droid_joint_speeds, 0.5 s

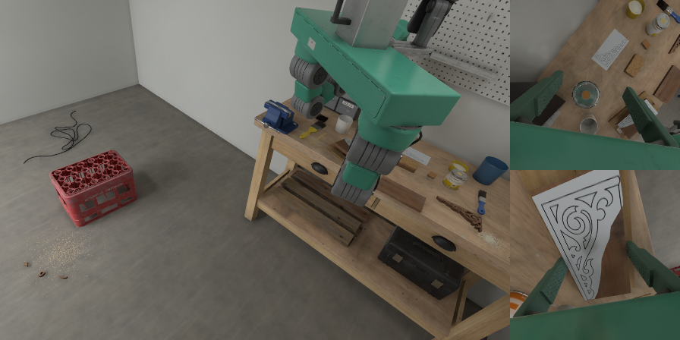R joints -51 8 49 52 126 140 64, 346 189 930, 0 0 -100, -92 -40 0, 99. L joints 22 17 86 23 72 -136 10, 581 383 1197, 40 -21 -89, -47 -88 0, 104. Torso joints 321. Base. Camera -512 -730 1717, 27 69 -67, 96 -23 15

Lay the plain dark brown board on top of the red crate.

[0.00, 0.01, -0.08, 0.01, 0.06, -0.10, 0.07, 0.00, 0.00, 0.00, 0.00, 0.00, 0.00, 0.00, 0.00, 0.00, 0.000, 0.000, 0.000, 0.000]
